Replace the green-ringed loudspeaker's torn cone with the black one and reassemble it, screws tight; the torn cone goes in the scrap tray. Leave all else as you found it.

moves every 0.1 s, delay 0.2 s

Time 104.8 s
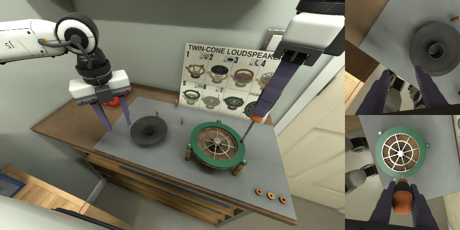C545 R551553308500600499583500556029e602494254 L457586321500600500590500544050e387522293 E515545

R495500531501558500500e475492512
R494500531501557500500e473494513
R495500530501557500500e472495514
R495500530501556500500
R495499528501552500500
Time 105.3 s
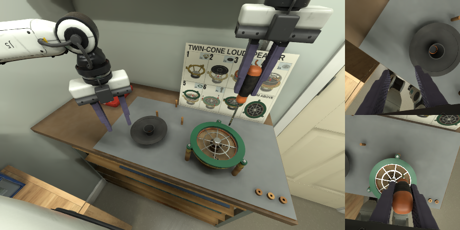C545 R548553325500600500588500452029e587490261 L457586321500600500590500544050e387522293 E515545

R496500521500540500500
R498500513500526500500
R499500506501513499500
hold
R500499500500500500500
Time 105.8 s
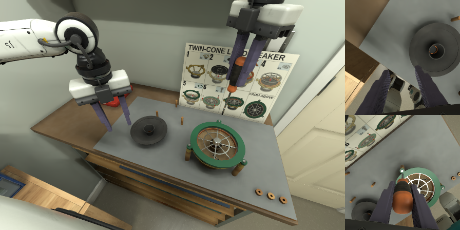C545 R546553334500600500540500409029e578492266 L457586321500600500590500544050e387522293 E515545

hold
R500500500
R500501500500499500500
R500507500500493500500
R500513500500487500500
